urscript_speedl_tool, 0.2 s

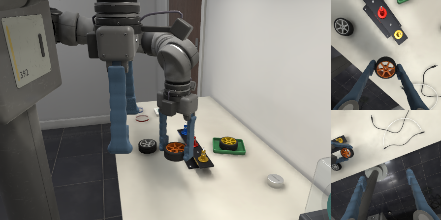R -67 192 393, 0 100 0, 2 0 -100, 124. L 28 372 609, -1 100 -1, 80 0 -60, 63. Camera 491, 0 39 92, 100 0 0

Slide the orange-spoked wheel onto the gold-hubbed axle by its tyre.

speedl(in_tool([0.000, 0.000, 0.000, 0.00, 0.00, 0.00]), a=5) # right
rq_move(0) # right
speedl(in_tool([0.217, 0.065, -0.003, -0.02, 0.01, -0.23]), a=5) # left
rq_move(145) # left
